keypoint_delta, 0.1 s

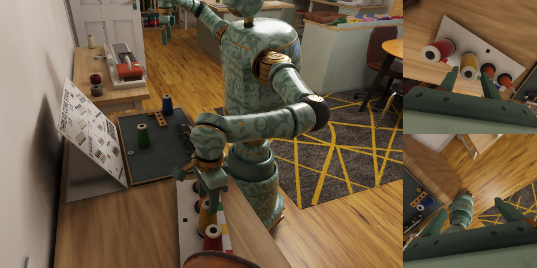R -175 371 1473, 0 100 0, 8 0 100, 110. L 21 533 508, -1 100 0, -40 0 92, 52. Base. Camera 666, 0 54 84, 100 -1 0

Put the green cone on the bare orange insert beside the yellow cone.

R500500500 L486469523501501500501501500 B500500500
